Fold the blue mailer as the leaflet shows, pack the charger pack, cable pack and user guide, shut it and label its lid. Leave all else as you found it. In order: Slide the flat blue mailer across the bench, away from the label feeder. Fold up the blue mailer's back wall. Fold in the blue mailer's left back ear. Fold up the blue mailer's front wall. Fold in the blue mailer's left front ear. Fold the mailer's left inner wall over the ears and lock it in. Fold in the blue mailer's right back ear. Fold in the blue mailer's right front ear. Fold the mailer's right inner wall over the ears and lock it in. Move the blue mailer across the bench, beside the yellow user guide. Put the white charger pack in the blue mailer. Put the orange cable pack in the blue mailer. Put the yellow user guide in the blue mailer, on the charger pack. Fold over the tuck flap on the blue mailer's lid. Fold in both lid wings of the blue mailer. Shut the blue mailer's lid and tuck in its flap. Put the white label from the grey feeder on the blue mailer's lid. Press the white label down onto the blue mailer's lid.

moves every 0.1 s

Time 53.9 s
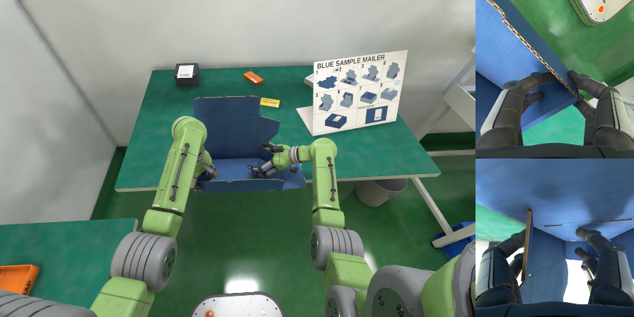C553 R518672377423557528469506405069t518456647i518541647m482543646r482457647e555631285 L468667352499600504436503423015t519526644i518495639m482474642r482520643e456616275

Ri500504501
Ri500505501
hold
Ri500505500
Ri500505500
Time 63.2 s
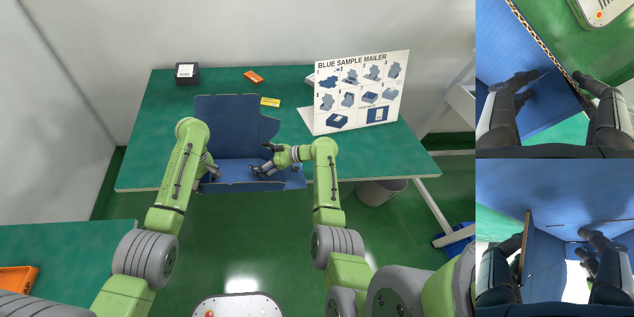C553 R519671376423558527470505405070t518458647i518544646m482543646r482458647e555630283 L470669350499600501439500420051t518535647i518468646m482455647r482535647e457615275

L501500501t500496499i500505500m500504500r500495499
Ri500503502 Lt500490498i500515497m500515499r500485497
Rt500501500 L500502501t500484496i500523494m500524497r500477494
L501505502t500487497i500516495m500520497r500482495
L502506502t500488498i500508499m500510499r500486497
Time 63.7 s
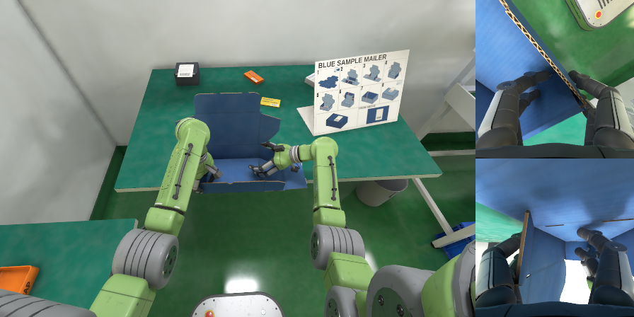C553 R519671376423558527470505405070t518456647i518543647m482543646r482456647e556630284 L470670350499600500439500421025t519528645i518487642m482468646r482526645e457615275

Rt501502499 L502508503t500494499i500497502m500501500r500492499
L502510503t500496500i500493504m500498501r500495500
Ri500505501r500506499 L502511503t500497500
Rt500503500r500507499 L502510502t499490497i500505498m500509498r500485496
Lt499481494i500519492m500524494r500473491
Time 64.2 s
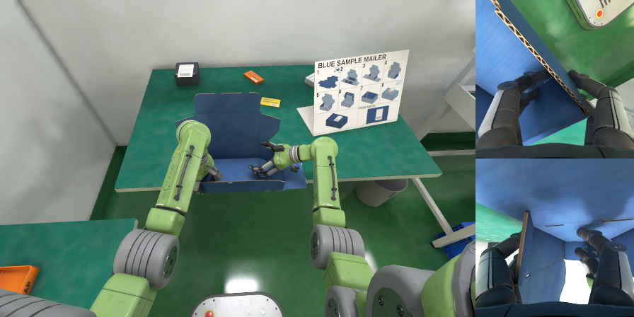C553 R519671376423558527470505405071t519456646i518543647m482543646r482456646e555630284 L470672351499600501439500421028t519527646i518483645m482465646r482527646e457616275

Lt499476491i500525488m500531490r500467486
Rt499503500r500507500 Lt500478492i500518491m500532490r500468487
Lt500481493i500507497m500532490
L503502504i500500501
Rr500508500 L502501504r500472488
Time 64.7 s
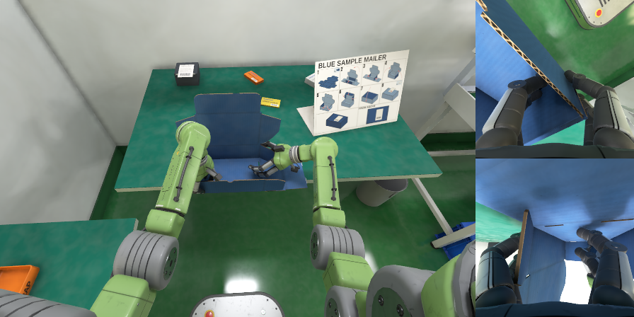C553 R519671376423558528470506405070t518456646i518543646m482543646r482456646e556630284 L469673350499600500438499421003t519521644i518502636m482472645r482522645e457617275

Li500502499m500525491
Ri500505501 L502500504i500503498m500522492
L502499504
Rr500508500 L502498504i500504498m500520494r500474489
Ri500505502 L502497503
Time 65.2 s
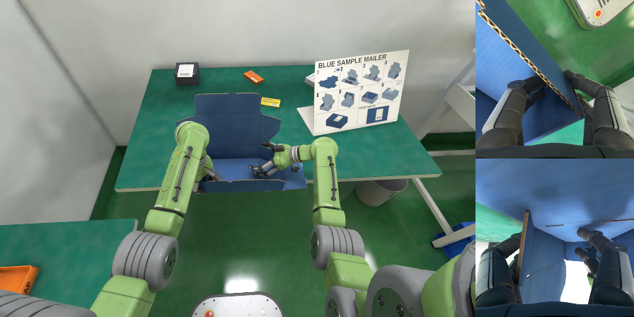C553 R519671376423558528470505405070t518457646i518543646m482543646r482457647e556630283 L469673350499600500439499421002t519519644i518501637m482475644r482520644e457616274

L501497503i500506497r500475489
Rt500503501
L500497503
L500497503i500507495m500521493r500476489
L499497503
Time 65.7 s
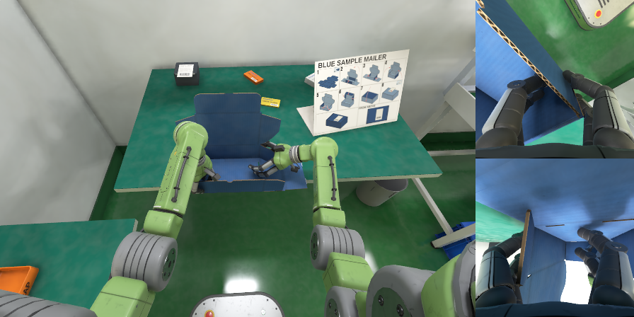C553 R519671376423558528470505405070t518458647i518544647m482543646r482458647e555630283 L468672349499600500439500421002t519519644i518501638m482475645r482518644e457616274

L499498503
Rr500506499 L499499503
Rt500502499i500503501 L499502503i500508494r500478490
L500504503
Rt500502499 L500506502
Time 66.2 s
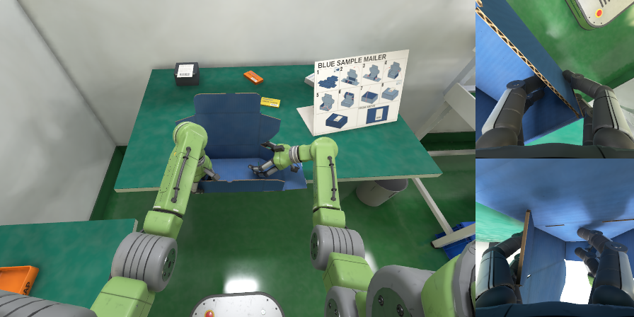C553 R519672376423558528470505405070t518457647i518543646m482543646r482457646e555630283 L468673350499600501439500421002t519518644i518500637m482475645r482518644e456617274

L500509502
Ri500504502 L500511502
Rr500507500 L500511502i500503499m500522492r500477489
L500511502
hold
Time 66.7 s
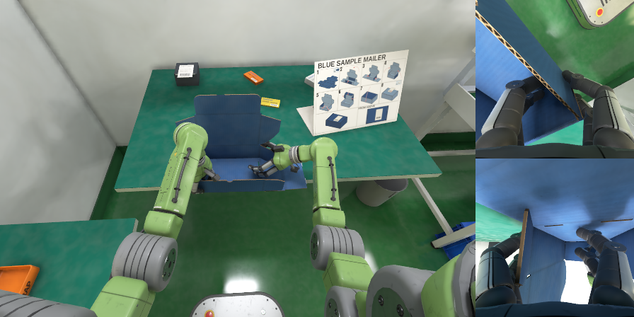C553 R519672376423558528470506405070t518456646i518542647m482543646r482457646e555630284 L468673351499600501439500421002t520517643i518500636m482476644r482517643e456617275

hold
Ri500506501
Rt500504500 Lr500480491
hold
Ri500506501 L501509503
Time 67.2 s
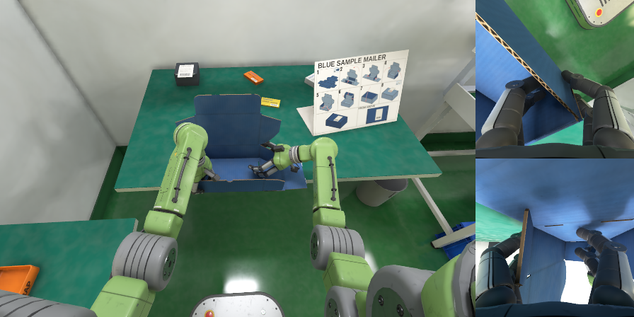C553 R519671376423558528470506405070t519456646i518542647m482543646r482457647e555630284 L468674350499600501439500421001t520516643i518499637m482478644r482515642e456617275

hold
Rt500504500i500507501r500508500 L503507504
L505504506500500499500
L507501507500501499500t499494498i500502499m500509497r500490496
Rt500504500 Lt500499500i500499500m500499500r500499500
L506499506t500500499m500497500r500499500
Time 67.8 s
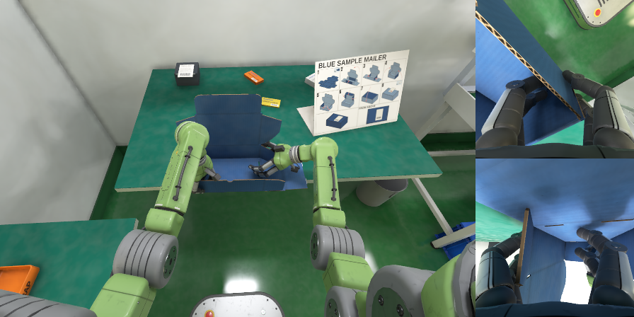C553 R519671376423558528470506405070t519457647i518543646m482543646r482457647e556630284 L469673350499600500437499422003t520519643i518500637m482481643r482518643e457616276

Rt499504500 L505496505t500500499i500497501m500495501r500499500
L504494504t500499499i500497501m500495501r500498499
L503491503t500498499i500497501m500496501r500498499
Rr500506499 L503489502t499505500i500482505m500490501r500505500
L503489502t499508501i500476507m500491502r500508501
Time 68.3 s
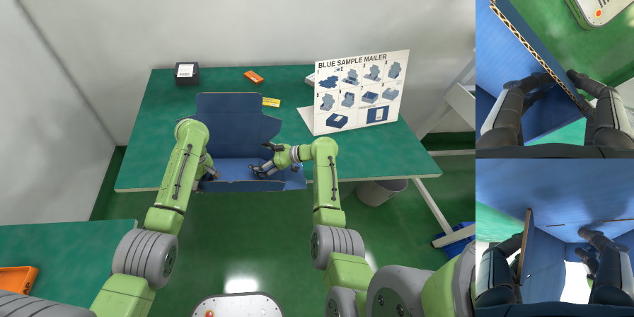C553 R519671376423558528470505405071t518458647i518544646m482543646r482458647e556630283 L469671350499600500438500422013t520525645i518496638m482475644r482524644e457615275

Rr500505500 L502486502505499496500t498509502i500477507m500494502r500510502
Rr500505500 L500481501512497491500t498507502i500484505r500508502
Rt500502500i500504502 L498477499518495486500t498504501i500491502r500506501
Ri500503502 L497476497521494484500i500495501r500501500
Rt501502500r500504499 L497480496519490487500t499499500r500498500
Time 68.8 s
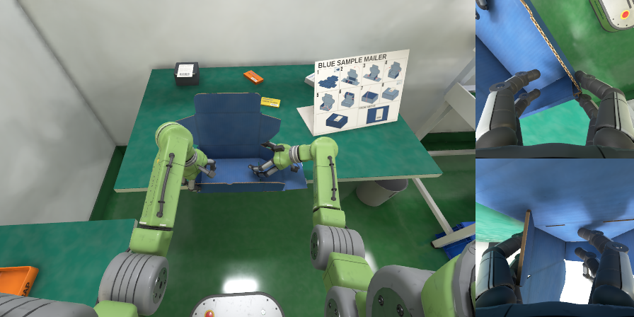C553 R519671376423558528470505405070t518458647i518544646m482543646r482458647e555630283 L469661351515596523445528421054t518539647i518469646m482467646r482536647e453619262

L497487497514484492500t499497500
Rt501502500 L498493498509478496500t500495500i500499500
Ri500504502 L499496498506475497500t500497500i500503500m500503500r500497500
L499498499503479498500t501489498i500514497m500514497r500486497
Rt500502500r500505500 L500500500501489499500t501482496i500524493m500524493r500476493
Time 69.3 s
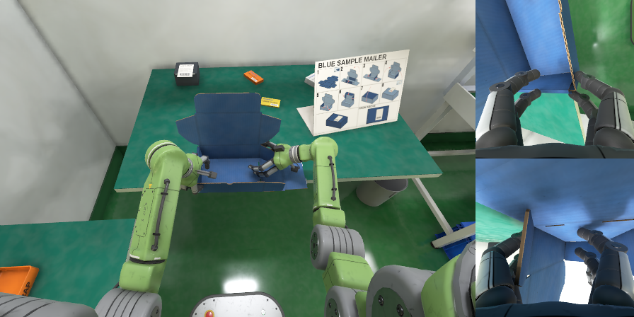C553 R519671376423558527470505405070t519457647i518543646m482543646r482457646e555630283 L468657350512589543475545414054t517539647i518469646m482469646r482533647e452622249

Lt501481496i500523493m500523493r500476493
Rt499503500 Li500514497m500513497r500483496
Lt500491499i500503502m500502502r500493500
Rr500506500 Lt500496500i500495504m500495504r500499501
L503502503500500500500r500499501
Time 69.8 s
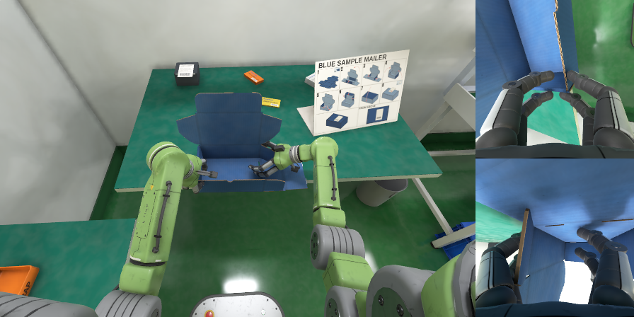C553 R519671376423558527470505405070t518457647i518543647m482543646r482456647e556630283 L467657350509589544480545413020t519526646i518490643m482490642r482516644e452622249

L503508503t500498500i500494502m500494503r500501501
L504512502t500498500i500495502m500495502r500502501
L504517502t500499500i500495501m500494502r500503501
L504521502i500496501m500493503r500504501
Rr500508500 L504526502t500499500i500496501
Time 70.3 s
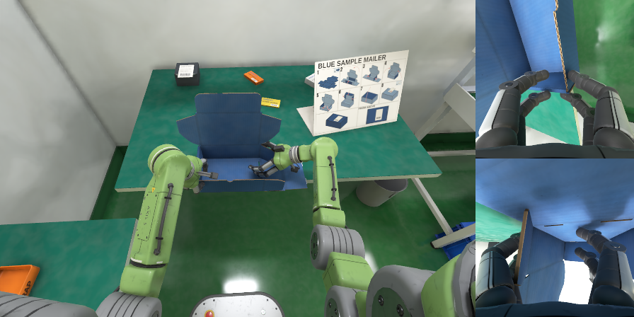C553 R519672377423558528470506405070t518455647i518542647m482543646r482455647e556630284 L467658351509588546480547414029t519528646i518483645m482486641r482518645e452623249

Rr500508499 L504530502t500499500m500493505r500504502
Rt500505499i500507501r500509499 L504534502t500499500
L504534502t500499500r500504501
Rt500507499i500508501r500511499 Lt500499500i500499500
R501504504499500500500t500507500i500509501 L500502505499500500500
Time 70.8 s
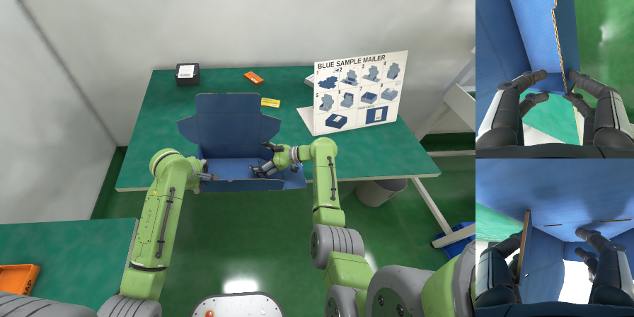C553 R519672377423558528470506405070t518455646i518541647m482543646r482454647e556630286 L467659352508587549480550416033t519529646i518480646m482483638r482521646e452624249

Rt500508500 Lm500495509r500502501
R500503503i500509500r500510499
Ri500504500
Rt500501500i500502500
R498504497i500498499m500498500r500502500 L502506501497504499500
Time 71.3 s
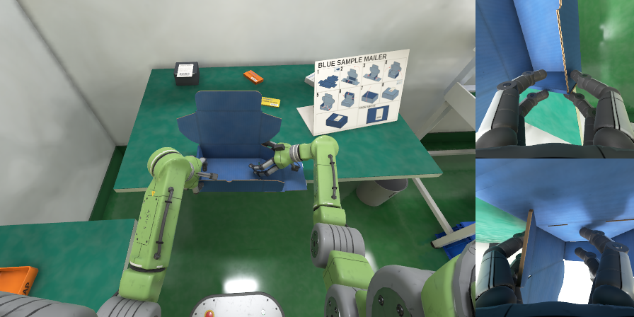C553 R519671376423558527470505405071t519460646i518547647m482543646r482460646e556629284 L467658351508587549480550416036t519532647i518480646m482482644r482524647e452623246

R498506496i500497499r500501500 L502505502496509499500
R498508495t500501500i500496500r500501500 L502504502495513498500
R499509494i500499500 L502504502494515498500
R499510494t500501500i500495500r500502500 L501505502495513499500i500499500
R498512493t500504500m500496500r500506500 L501507502
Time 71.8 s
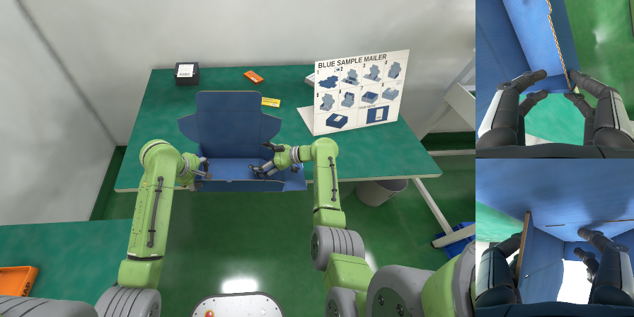C553 R519672376423557528469505405071t519457647i518544646m482541646r482456646e555630282 L467657351517589543467546417035t519531647i518480646m482481645r482524647e452622251

Rt500509499i500492500m500490499r500513499 L502510501
R499512494t500514498i500485499m500484498r500519498 L502512500
Rt500517498i500481498m500483497r500523497 L502512500
Rt500515499i500484499m500490499r500518498
Rt500511499i500491500m500501500r500512499
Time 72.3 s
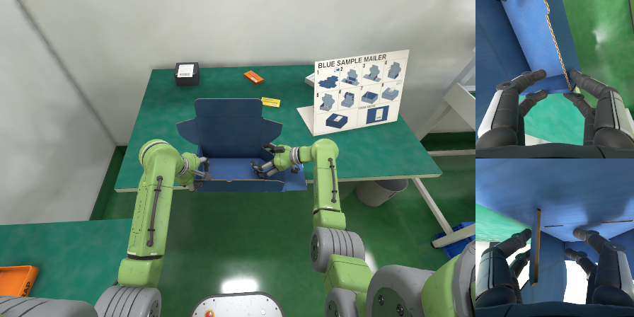C553 R519672375423557528469506405059t519458646i518534645m482524644r482460646e555630282 L467658352518589543465546419035t519530647i518479646m482481644r482523647e452622251

R498512495t500507500i500501501m500508502r500507500
Rt500505500i500504501m500510502r500504500
Rt500503500i500506502m500510502r500502500 L502513500
Rt500503500i500507502m500507501r500502500 L503516500
Rt500503500i500509502m500506500r500501500 L503519499
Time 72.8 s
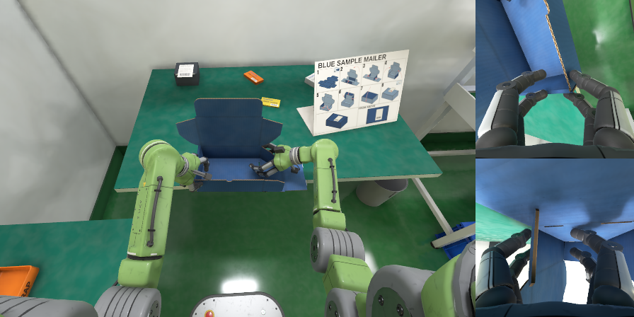C553 R519672376423557529469506405059t519457647i518532645m482535647r482458646e555631282 L467658352518588543465547419035t519530646i518479646m482480644r482523647e452622251

Rt500503500 L503522499
Rm500503500r500502500 L503524499
Ri500511502r500502500 L503527499
L504527499
Rt500505500i500510502m500499500r500504500 L504527499
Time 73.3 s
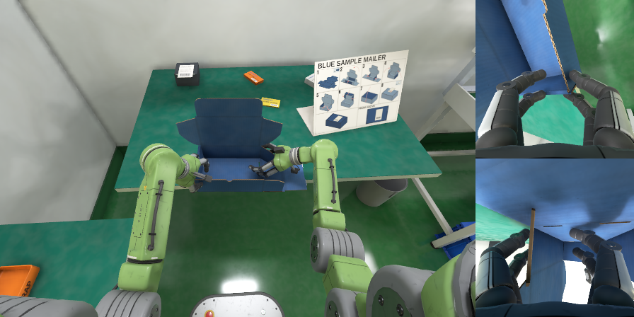C553 R519672376423557529469507405060t519455647i518531645m482539646r482456647e555631283 L467659352518587545465549420035t519529646i518479646m482477642r482523646e452623250

Rt500507500i500508502m500497500r500506500
Rm500496500r500508500
hold
Rm500499500r500506500 L504527500
Rt500506500i500509502m500501500r500505500 L504528500
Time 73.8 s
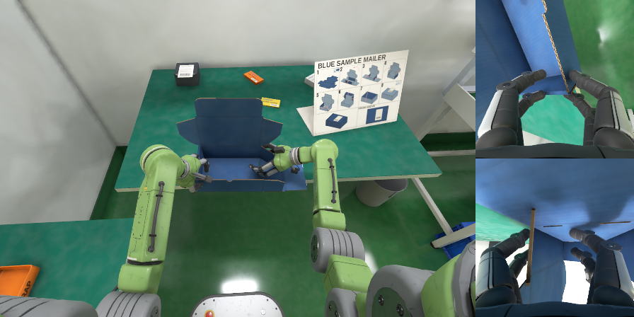C553 R519672376423557529469507405059t519455647i518531645m482536646r482457647e555631283 L467659352518587546465549420035t519529646i518479646m482477642r482523646e452623250

Rt500505500i500510502m500502500r500504500 L504530499
Ri500511502m500503500r500503500 L504532499
Rt500505500 L504533499
Rr500504500
Rt500507500i500509502m500498500r500506500
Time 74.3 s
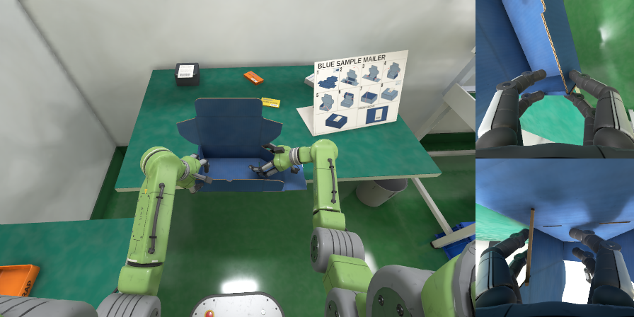C553 R519672376423557529469507405060t519455647i518530645m482538646r482456647e555631284 L467660353518586547465550421034t519529646i518479646m482475641r482523646e452624250

Rt500508499i500507501m500496499r500508499
Rt500509499r500509499
Rm500497500
Rt500507500i500508502m500500501r500506500 L505532497
Rt500506500i500509502m500502501r500505500 L505533496
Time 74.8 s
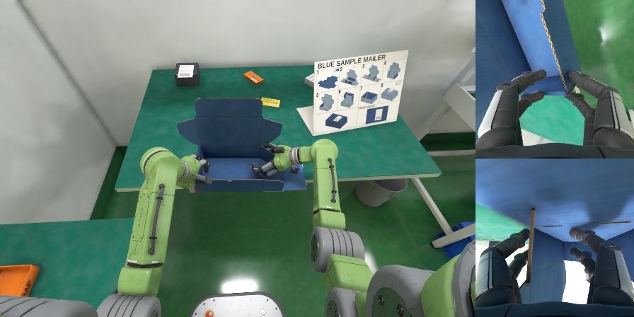C553 R519672376423557529469507405059t519455646i518531645m482535646r482457646e555631283 L467660352517586548465551421034t519529646i518479646m482474641r482523646e452624249

Rt500505500i500510502m500503500r500504500 L505534495
Ri500511502m500503500r500503500 L505534495
Rt500505500m500503500
Rt500504500i500512502r500503500
Rt500505500
Rt500506500i500510502m500499500r500505500
R500510499499500499500t500512499i500501501m500490499r500514499
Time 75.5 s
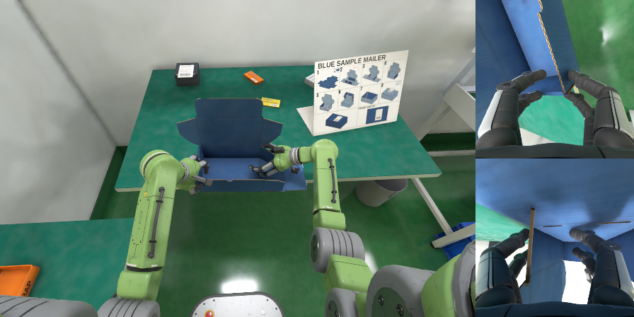C553 R519672376423557529469507405060t519455646i518531645m482539647r482456647e556631283 L467660352517586549466552421033t519528646i518479646m482471641r482523646e452624248

R501508500499501499500t500521497i500489498m500478495r500527495
R503505502499502499500t500530494i500476493m500467490r500538490
R504502503500503499500i500474492r500537490
R503499504501503499500t499526493i500479493m500480493r500531490
R501496504501502499500t499515497i500495500m500495501r500517496 Lt500505500i500488500m500499505r500511500
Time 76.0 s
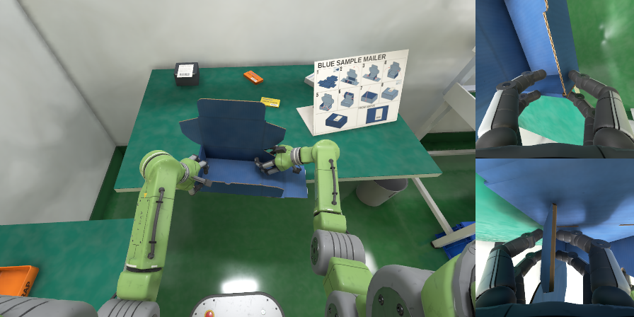C553 R521672376426558532466508406013t519479643i518507638m482505637r482482642e555631281 L466660351517586548464551422034t519529646i518479646m482469642r482523646e451624246

R513494504500502499500t499508500i500504504m500504505r500508500 Lt500506500m500498506r500513500
R535495504t500502503i500509506m500508507r500501503 Lt499506500r500515500
R542497497i500508505m500507505r500498503 Lt500502500m500499508r500512500
R526501484t500491504i500513505m500515505r500489504 Lm500501508r500503500
R501504478t500486502i500517503m500519503r500484503 Lt500499500m500503508r500498500
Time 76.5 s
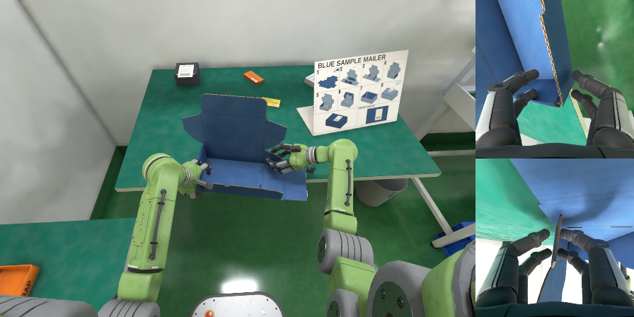C553 R533669374427559534464509407015t518484645i518516645m482513645r482485645e559631279 L468667349518588544464547419051t519534646i518467646m482463648r482538646e451625247

R486502484t500483502i500518502m500521502r500480502 L501504504t500499500m500504500r500495500
R487498491t500488500r500486500 Lm500503497
Rt500494500i500506500m500507500r500490500 Lr500495500
hold
R500501500 Lr500499500
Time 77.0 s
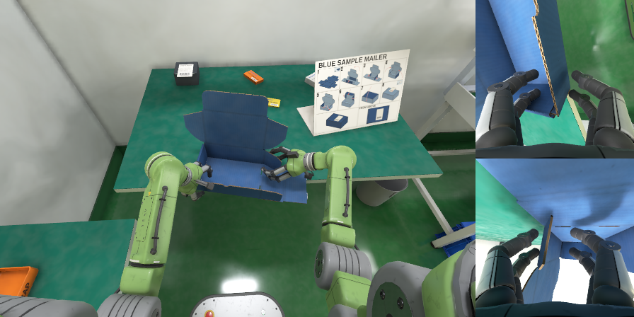C553 R530669369427559534464508407049t518467647i518533647m482533647r482464647e557632273 L468668349519589540464545418051t518534646i518467646m482468647r482533646e452625248

Rr500501500
Rr500503500
hold
Re500494501 L499499498e500493500
L499497498501500500500e500493498
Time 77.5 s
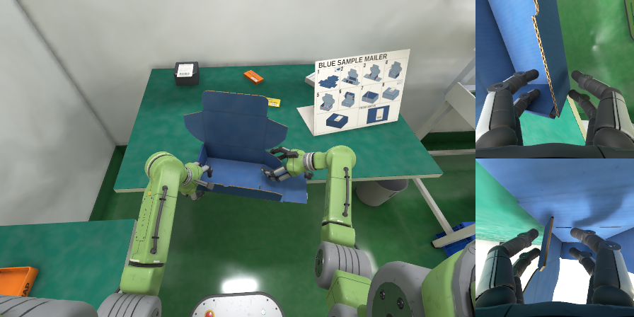C553 R530670368427559533464508407050t518467647i518533647m482533647r482466647e557632273 L468669348519590540464544418051t518534646i518467646m482467647r482533646e451625247

R500499499 L498494498502499500500e500496497
L498496498e500501498
Le500500500
R495498499
R490497497499500501500
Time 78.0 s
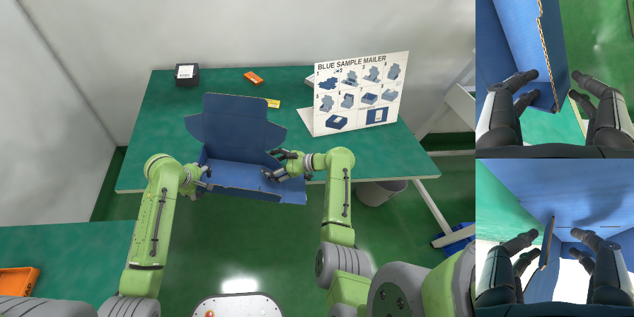C553 R529671368427559534464508407050t518467647i518533647m482533647r482466647e556632273 L467668348518589542465545418051t518534646i518467646m482467647r482533646e451625246

R479497498
R469498500
R463499503
R463500505r500501500
R473499504
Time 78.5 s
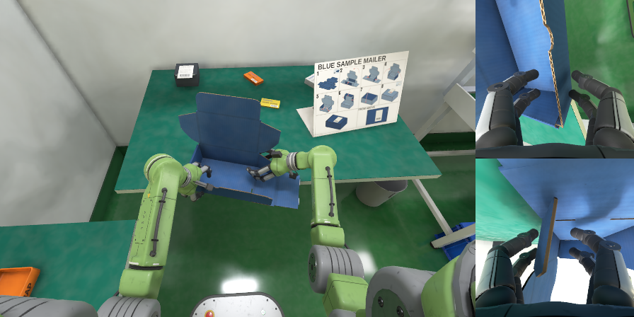C553 R515670370426559533464507407050t518467647i518533647m482533647r482466647e553633272 L467668348518589542465545418051t518534646i518467646m482467647r482533646e451625246

R487499501t500501500i500499500m500499500r500502500
R483500498498501498500t500507500i500493500m500493500r500507500
R465500496494503496500t500512500i500488500m500488500r500504500
R449501496493504495500t500512500i500488500m500488500r500500499
R445501499494504496500t500501499i500498499m500498499r500504499
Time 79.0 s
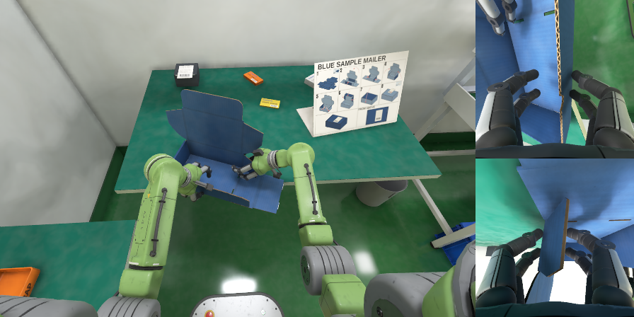C553 R499671369430564531461503408031t518476647i518523647m482523647r482470647e548632272 L467668348518589542465545418051t518534646i518467646m482467647r482534646e451625246

R446504502496502497500t500506497i500490496m500490496r500516496
R447506504t500515493i500480491m500480491r500528491
R453507503t500524490i500472487m500472487r500535487 Lt500497500r500495500
R464507499t500524490i500480490m500480490r500526489 Lt500496500r500490500
R472506495t500524491i500486494m500487494r500529487 Lt500493500r500482500
